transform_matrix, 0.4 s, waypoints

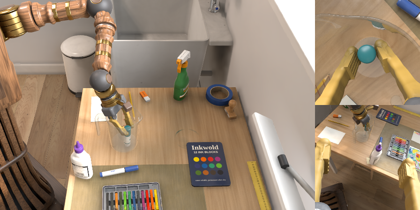R 376 -29 399, 37 79 -49, 87 -48 -11, 100. L 544 319 96, 42 13 -90, 28 -96 -1, 23. Camera 1199 -274 1062, -47 54 -69, 74 68 3
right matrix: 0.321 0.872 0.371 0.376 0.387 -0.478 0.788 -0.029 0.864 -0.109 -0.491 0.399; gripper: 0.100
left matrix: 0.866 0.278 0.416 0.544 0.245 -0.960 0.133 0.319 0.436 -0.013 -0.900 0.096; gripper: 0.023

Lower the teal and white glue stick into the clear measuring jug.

right matrix: 0.321 0.871 0.371 0.377 0.387 -0.478 0.788 -0.029 0.864 -0.109 -0.491 0.399
left matrix: 0.866 0.278 0.416 0.544 0.245 -0.960 0.133 0.319 0.436 -0.013 -0.900 0.094; gripper: 0.037
